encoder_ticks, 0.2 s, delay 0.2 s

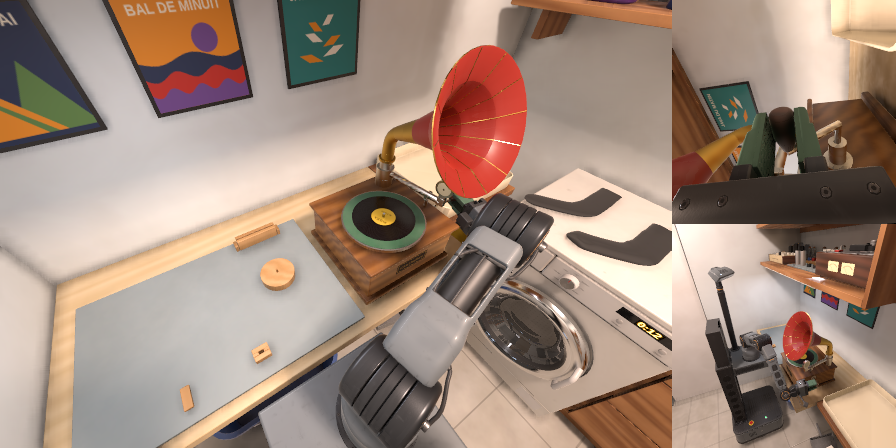R joints 77 59 83 -70 -84 -54, 361 -531 158, 98 -12 13, 13 1 -99, 22. Torso joints 535. Base. Camera 8 124 714, 59 -36 -72, -52 -85 0
2925,2720,2996,1256,1094,1439,22,535,0,0,2048

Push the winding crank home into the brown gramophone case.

2949,2736,3001,1198,1133,1418,21,535,0,0,2048
